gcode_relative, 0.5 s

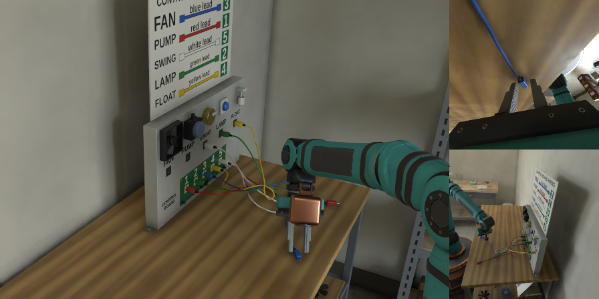R 499 -184 23, -34 37 -87, -75 -67 0, 27. Base. Camera -67 721 778, 61 -67 -43, -72 -69 4

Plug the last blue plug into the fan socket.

G91 G1 X0.0 Y0.0 Z0.0 A0.0 B0.0 C0.0 S0.0
